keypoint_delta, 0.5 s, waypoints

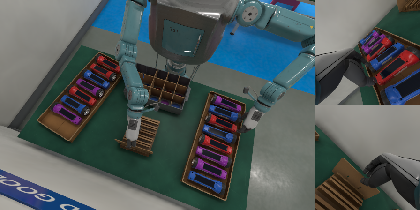R -73 739 122, -6 96 -26, -22 -27 -94, 14, tips 15 32 124, 21 61 125, 4 61 125. L 448 757 205, -1 100 0, 36 0 93, 27, tips 15 -18 124, 15 -76 125, 6 -44 74. Base. Camera 1642, 4 93 38, 100 -5 0

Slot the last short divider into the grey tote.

R499501484497499497492498499t500500500i500499500m500500500 L500500500501500504498500496t500500500i500500500m500500500 B500500500
